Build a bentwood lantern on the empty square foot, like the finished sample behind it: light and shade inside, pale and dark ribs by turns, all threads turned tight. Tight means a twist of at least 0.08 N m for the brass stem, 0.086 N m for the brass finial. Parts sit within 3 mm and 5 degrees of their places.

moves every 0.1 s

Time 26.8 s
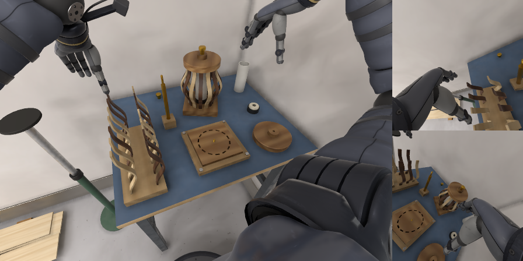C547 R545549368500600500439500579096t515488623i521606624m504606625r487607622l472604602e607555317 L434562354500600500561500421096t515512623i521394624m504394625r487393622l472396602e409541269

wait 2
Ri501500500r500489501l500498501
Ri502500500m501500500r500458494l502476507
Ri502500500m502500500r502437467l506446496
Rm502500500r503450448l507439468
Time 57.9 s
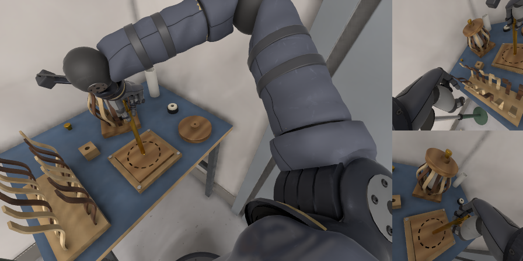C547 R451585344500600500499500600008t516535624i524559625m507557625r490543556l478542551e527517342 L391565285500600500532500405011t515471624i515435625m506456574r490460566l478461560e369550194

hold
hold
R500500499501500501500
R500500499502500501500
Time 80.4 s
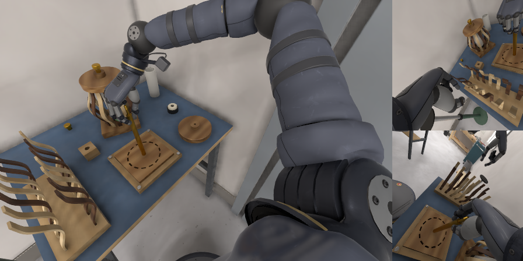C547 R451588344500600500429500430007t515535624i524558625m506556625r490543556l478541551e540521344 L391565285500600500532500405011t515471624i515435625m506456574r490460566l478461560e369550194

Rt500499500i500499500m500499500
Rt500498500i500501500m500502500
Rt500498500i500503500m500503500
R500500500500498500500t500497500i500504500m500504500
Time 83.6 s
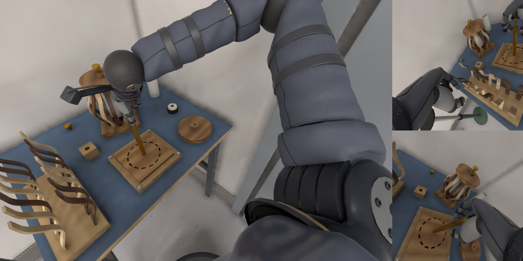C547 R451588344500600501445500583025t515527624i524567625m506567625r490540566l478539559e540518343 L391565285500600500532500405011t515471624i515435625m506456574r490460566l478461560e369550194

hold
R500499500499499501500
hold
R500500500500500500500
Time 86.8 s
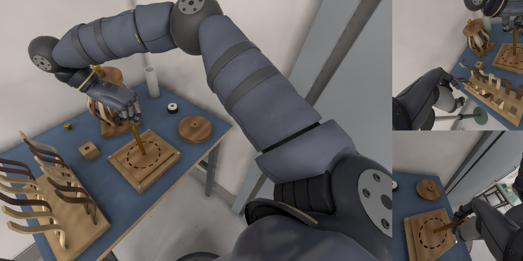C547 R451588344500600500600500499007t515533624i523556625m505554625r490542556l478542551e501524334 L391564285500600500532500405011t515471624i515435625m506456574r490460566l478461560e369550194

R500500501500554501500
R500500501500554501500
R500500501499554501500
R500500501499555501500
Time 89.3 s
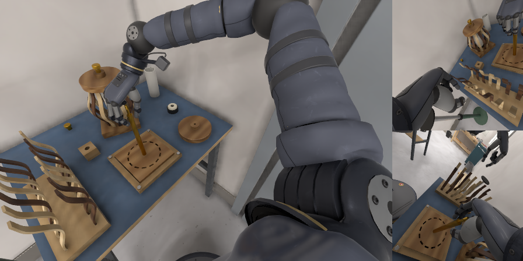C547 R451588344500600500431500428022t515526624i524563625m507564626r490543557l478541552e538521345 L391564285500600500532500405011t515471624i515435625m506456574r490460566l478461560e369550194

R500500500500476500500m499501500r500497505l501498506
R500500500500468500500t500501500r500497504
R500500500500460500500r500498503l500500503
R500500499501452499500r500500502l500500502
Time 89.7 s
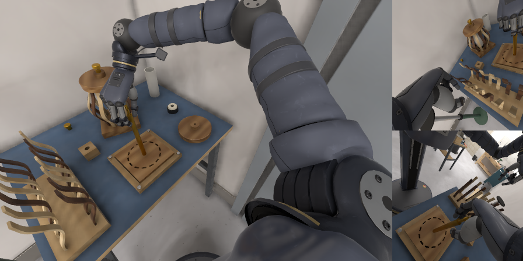C547 R451588344499600500465500406025t515526624i524566625m506567625r490540563l479539558e527526345 L391564285500600500532500405011t515471624i515435625m506456574r490460566l478461560e369550194

R499500499501447499500r500500502
R499500499500446499500
R500500500500446499500r500501501
R500500500501446500500
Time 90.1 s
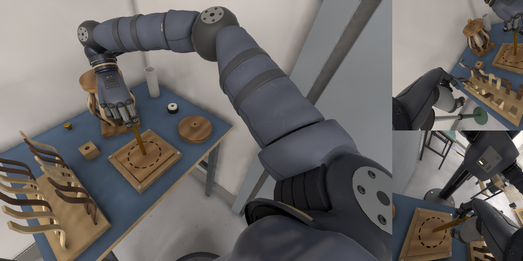C547 R451588344499600500551500414025t515527624i524566625m506567625r490540565l478539559e508530341 L391565285500600500532500405011t515471624i515435625m506456574r490460566l478461560e370550194

R500500500501446500500e475493485
R500500499501446499500
R500499500501446499500e491485489
R500499500501445500500
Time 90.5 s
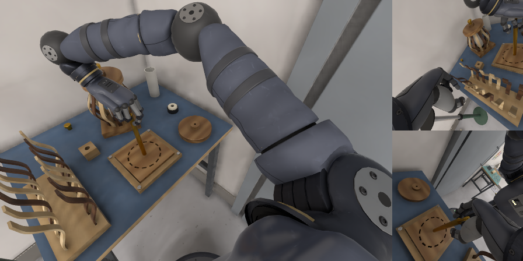C547 R451588344500600499595500468025t515527624i524566625m506567625r490541566l478539559e501527335 L391565285500600500532500405011t515471624i515435625m506456574r490460566l478461560e369550194

R501499500501445500500
R501500500501446500500
R500500500500447500500e518478499
R500499500500446500500e522472497
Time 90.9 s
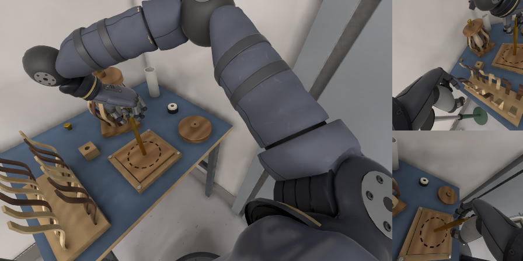C547 R451588344499600500582501557025t515527624i524566625m506567625r490541566l478539559e506519335 L391565285500600500532500405011t515471624i515435625m506456574r490460566l478461560e369550194

R501499500501446500500
R501500499500447500500
R501500500500447500500
R501500501500446500500
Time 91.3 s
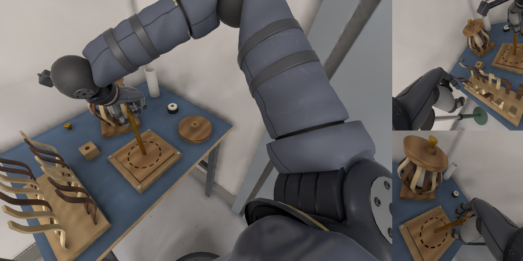C547 R451588344500600500515500599025t515527624i524566625m506567625r490541566l478539559e521513338 L391565285500600500532500405011t515471624i515435625m506456574r490460566l478461560e369550194

R500500500500451500500
R500500500500460500500
R500499500500470500500
R500500500500479501500
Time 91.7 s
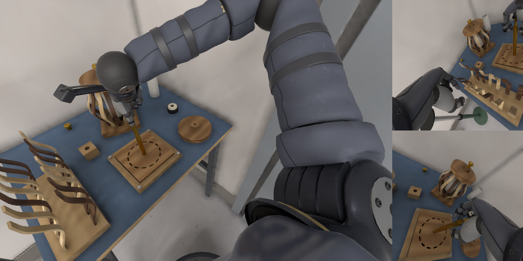C547 R451588344500600500458500591025t515527624i524566625m506567625r490541566l478539559e538516342 L391565285500600500532500405011t515471624i515435625m506456574r490460566l478461560e369550194

R500500500499487501500
R500500501499494500500
R500500500500499500500
R500500500
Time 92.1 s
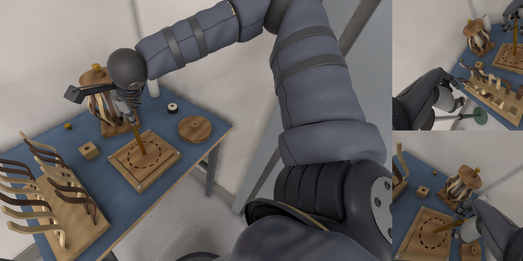C547 R451588344500600500443500582025t515527624i524566625m506567625r490541566l478539559e541518343 L391565285500600500532500405011t515471624i515435625m506456574r490460566l478461560e369550194

hold
Rt500504500i500496500m500495500
hold
Rt500504500i500495500m500495500
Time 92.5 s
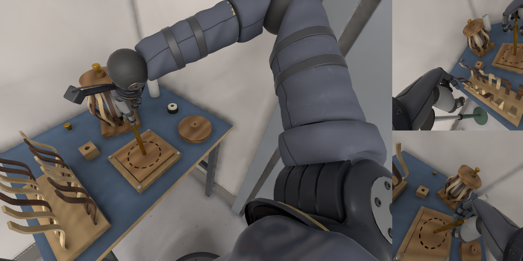C547 R451588344500600500444500583019t515530624i524563625m506563625r490541566l478539559e541518343 L391565285500600500532500405011t515471624i515435625m506456574r490460566l478461560e369550194

Rt500503500i500495500m500495500
Rt500503500i500495500m500495500
Rt500499500i500495500m500495500
Ri500495500m500495500
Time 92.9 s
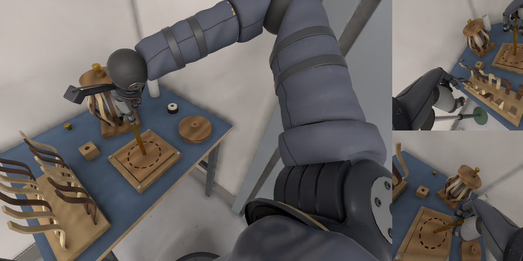C547 R451588344500600500444500583012t515531624i524558625m506558626r490541566l478539559e541518343 L391565285500600500532500405011t515471624i515435625m506456574r490460566l478461560e369550194

Ri499495500m500500499
Ri499495500
Rt501505499i499498499m500496498
Rt501510498i499496498m500493498r500500498l501500498
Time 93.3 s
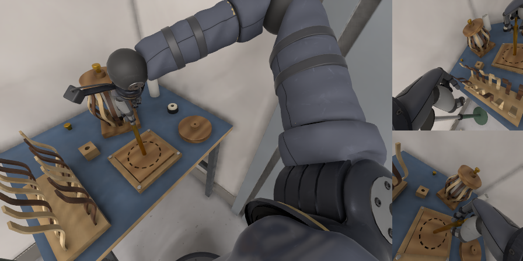C547 R451588344500600500444500583011t515530624i524554626m506558625r490541566l478539559e541518343 L391565285500600500532500405011t515471624i515435625m506456574r490460566l478461560e369550194

Rt501512497i499495497m500492498r500500497
R501500500500503500500t501512496i499494497r500500497l501501497
R501501500500508500500m499493497r500500497
R500501500500514500500i498495498m499492496r500500497l501500498
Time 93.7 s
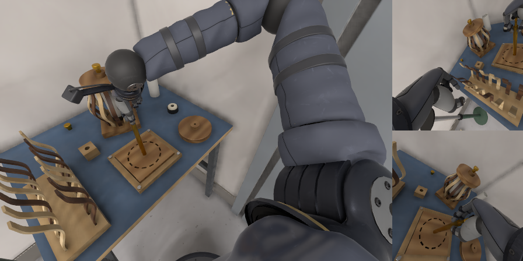C547 R451588344500600500448500586008t515532624i524554625m506556626r490541562l479540556e540518343 L391565285500600500532500405011t515471624i515435625m506456574r490460566l478461560e369550194

R500500499500518500500t501511497r500500497l500500498
R500500500500524500500
R500500500500531500500r500501497l500500498e469491492
R500500499500539499500t501513496i499494498m500492496l500501498
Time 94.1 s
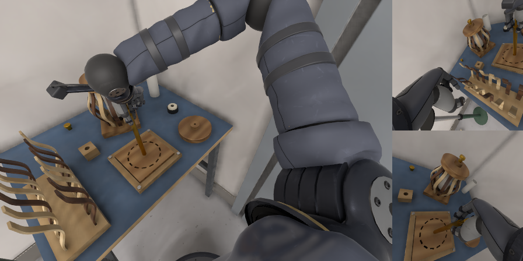C547 R451588344499600500482500598008t515532624i523554625m506556625r490541559l479540554e530515341 L391565285500600500532500405011t515471624i515435625m506456574r490460566l478461560e369550194

R500500499500547499500t501515496i499493498m500491496r500501498l500501498
R500500499500552500500t501517495i498492497m499490495r499501498l500501498
R500500499500553500500m499489495e461505488
R499500499500552500500r500501499l500501499
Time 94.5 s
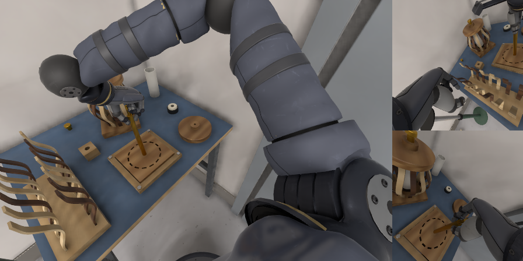C547 R451588344500600500546500589007t515533624i524554625m506556625r490542557l478541552e513516336 L391565285500600500532500405011t515471624i515435625m506456574r490460566l478461560e369550194

R499500499500552500500r500501499
R499500499499553500500
R500501500499553500500
R500501500500553501500e489515500
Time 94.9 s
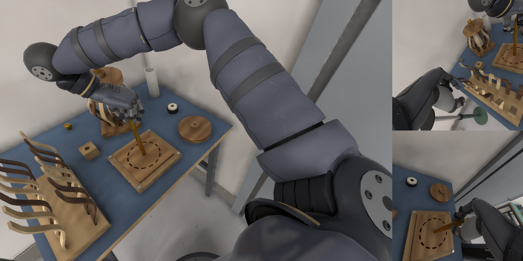C547 R451588344500600500598500520007t515533624i523554625m507556626r490543556l478542551e502522334 L391565285500600500532500405011t515471624i515435625m506456574r490460566l478461560e369550194

R499500500500553501500
R499500500500552500500
R499500500500552501500
R499501501500553501500m499488494e516506511
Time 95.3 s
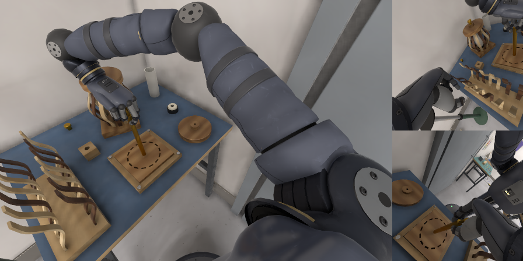C547 R451588344501600501583500444007t515533624i524554625m507557626r490543556l478542551e502528336 L391565285500600500532500405011t515471624i515435625m506456574r490460566l478461560e369550194

R499501501500553501500
R499500501500553501500
R499500501500553501500
R499500501500553501500e545490512
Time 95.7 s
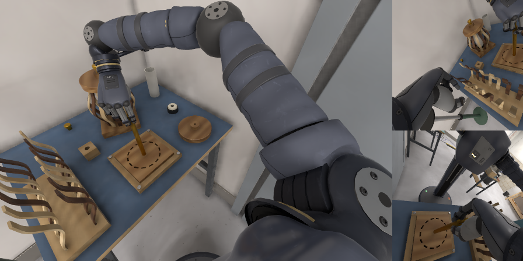C547 R451588344501600500518500402008t515533624i524554625m507556626r490543556l478542551e514528342 L391565285500600500532500405011t515471624i515435625m506456574r490460566l478461560e369550194

R500500501500554501500
R500500501500549501500i499493497m498487493
R500500502500540501500
R501500502500530501500e530494501
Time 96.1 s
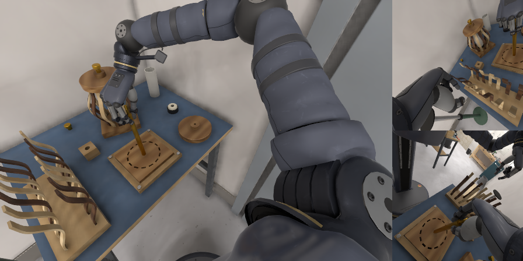C547 R451588344501600499449500414007t515533624i524554625m507556625r490543556l478542551e532523345 L391565285500600500532500405011t515471624i515435625m506456574r490460566l478461560e369550194

R501500501501522501500
R500500501501514501500
Ri498495498
Rt500511497i499498499m499490495r500501500
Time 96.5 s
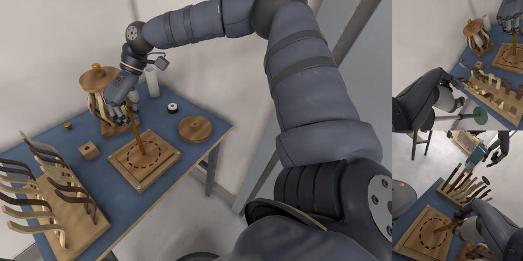C547 R451588344500600500431500427007t515533624i524554625m507556625r490543556l478542551e538521344 L391564285500600500532500405011t515471624i515435625m506456574r490460566l478461560e369550194

hold
Ri499496499
Rt500506498i499498499m499494497
Rt500501500i500499500m499500500r500499500
Rt500499500i500501500m500501500
Rt500497500i500503500m500503500
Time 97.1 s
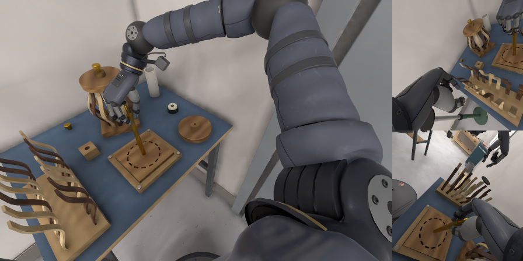C547 R451588344500600500431500427011t515531624i525556626m507558626r490542556l478542551e539521345 L391564285500600500532500405011t515471624i515435625m506456574r490460566l478461560e369550194

R500500501500498500500t500496500i500504500m501503500
R500500500500494500500t500493500i501510500m500509500r500499502l500499501
R500500500500489500500t500497500i500511499m500509499r500497503l501498505
R501500499500484500500i499507500m499505499r500499506l500499503
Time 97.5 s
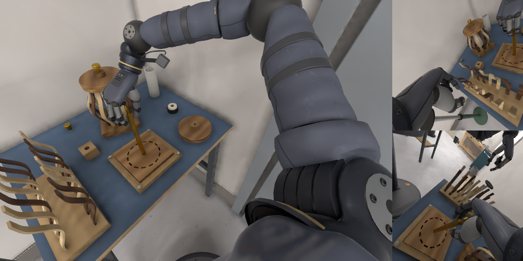C547 R451588344500600500438500422025t515526624i525565625m507566626r490541558l478541553e537522345 L391564285500600500532500405011t515471624i515435625m506456574r490460566l478461560e369550194

R500500499500478500500i499502500r500499504l501498503
R500501500500470500500r500500503l501498503
R499500500500461500500r500500502
R499500500500453499500r500500502l500500502
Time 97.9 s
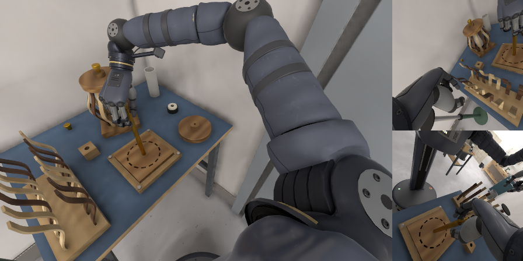C547 R451588344499600500487500401026t515526624i524567625m506567625r490540563l479538557e526527345 L391564285500600500532500405011t515471624i515435625m506456574r490460566l478461560e369550194

R499500500501449499500r500500502l500500502
R500500499501448500500r500500502
R501500499500448499500r500500502
R501500499500448499500l500501501
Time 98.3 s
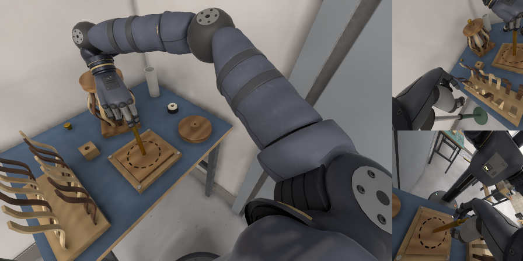C547 R451588344499600499561500421026t515527624i524567625m506567625r490540565l479538559e508531341 L391564285500600500532500405011t515471624i515435625m506456574r490460566l478461560e369550194

R500500500501448499500e476493485
R499500500501448500500
R500499500501448500500e492484490
R501499500501448500500
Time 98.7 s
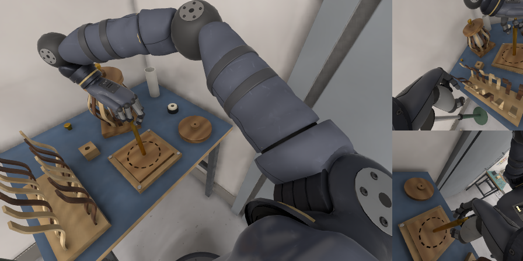C547 R451588344499600499597500477026t515527624i524567625m506567625r490540566l479539560e501527336 L391565285500600500532500405011t515471624i515435625m506456574r490460566l478461560e370550194

R501499500501449500500
R500500500501449500500
R500500500501448500500e516483501
R500499500500448500500e520474497
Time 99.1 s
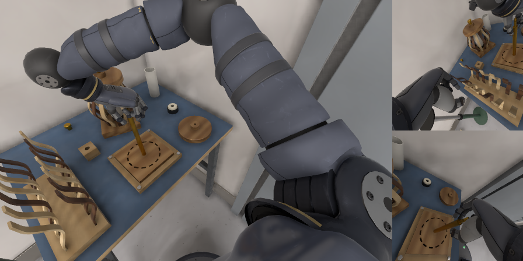C547 R451588344499600500579500561026t515527624i524567625m506567625r490540566l479539560e506520335 L391565285500600500532500405011t515471624i515435625m506456574r490460566l478461560e370550194

R501499500500449500500
R501499499500449500500
R500500500500453500500
R500500501500462500500
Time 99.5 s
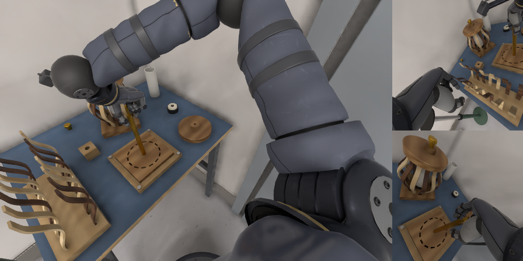C547 R451588344500600500525500597026t515527624i524567625m506567625r490540566l479539560e519514338 L391564285500600500532500405011t515471624i515435625m506456574r490460566l478461560e369550194

R500500500500471500500
R500500499500479500500
R500500499500487500500
hold
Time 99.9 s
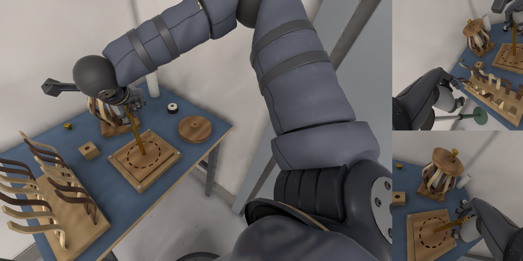C547 R451588344500600500490500600026t515527624i524567625m506567625r490540566l479539560e527514340 L391564285500600500532500405011t515471624i515435625m506456574r490460566l478461560e369550194

hold
hold
Rt500504500i500496500m500496500
hold
Rt500504500i500496500m500496500
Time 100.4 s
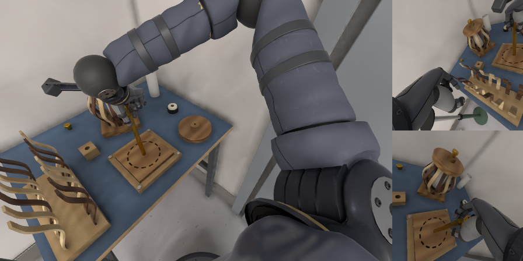C547 R451588344500600500491500600019t515530624i524564625m506564625r490540566l479539560e527514340 L391565285500600500532500405011t515471624i515435625m506456574r490460566l478461560e369550194

Rt500504500i500495500m500496500
Rm500496500
Rt500504500i500495500m500496500
Rt500504500i500495500m500496500
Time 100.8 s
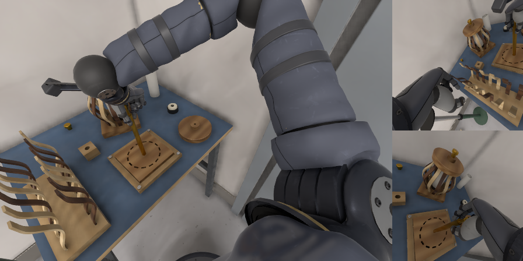C547 R451588344500600500491500600011t515533624i524559626m506559625r490540566l479539560e527514340 L391565285500600500532500405011t515471624i515435625m506456574r490460566l478461560e369550194

Rt500499500i500495500m500496500
Rt500504499i499498499m500499499
Rt501511496i498496498m500496498r500501498l500500498
Rt502519494i498494497m500494497r500500497
Rt502519494i498492497m500493497l501500497
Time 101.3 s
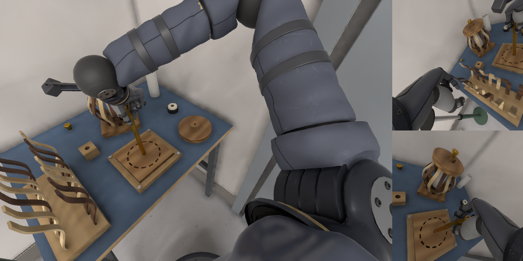C547 R451588344500600500491500600008t515535624i524557625m506558625r490540564l478539558e527514340 L391565285500600500532500405011t515471624i515435625m506456574r490460566l478461560e369550194

R501500500500503500500i498491497m499492497r500500497
R501501501500508500500m499492496r500500497l501501498
R500501501500514500500r500500497l501500498
R500501500500517500500r500500497l500500498
